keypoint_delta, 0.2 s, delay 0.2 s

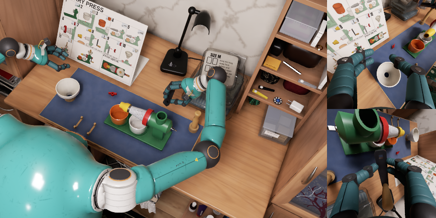R 133 1253 858, -64 76 7, -65 -60 46, 17, tips 0 -16 144, 12 18 146, -12 19 146. L -302 1227 999, 74 61 29, 37 0 -93, 34, tips 0 26 145, 12 -25 147, -12 -25 146. Base. Camera 1442, 7 84 54, 100 -8 0

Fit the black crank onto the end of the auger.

R576519400428422526472443529t500532481i500473487m500472487 L500500500498500504502500495t500500500i500500501m500500500 B500500500
